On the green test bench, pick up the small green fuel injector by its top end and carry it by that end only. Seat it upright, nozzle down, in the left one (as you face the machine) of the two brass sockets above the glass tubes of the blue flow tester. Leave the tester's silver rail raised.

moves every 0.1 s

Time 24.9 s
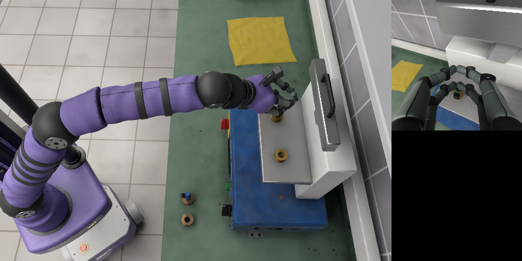C564 R556676359578556529536500407000t518494646i518507646m482506645r482493646e426651325

R500499498
R498496499
R495493499t500501499i500498499m500498499r500502499
R490489497t500491501i500508501m500509502r500492501
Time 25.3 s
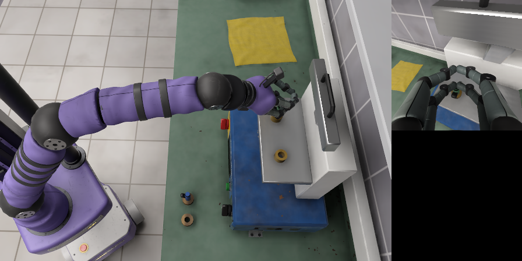C564 R555674358578556529536500407000t518493646i518507646m482506645r482493646e425651324

R483488495t500476502i500524502m500525503r500476502
R474488492t500469501i500531501m500532501r500468501
R467488489i500525500
R465491488m500514499r500486499
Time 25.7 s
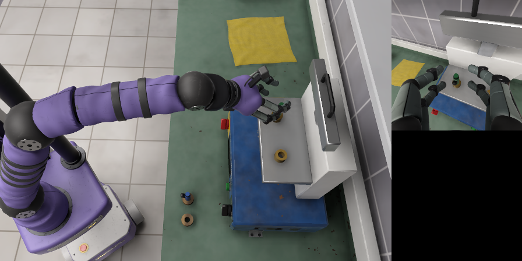C564 R544669354578555529535500406053t518464647i518533647m482534647r482466647e414644320

R467495489t500497499
R472496492m500501500r500499500
R479498493
R487499495
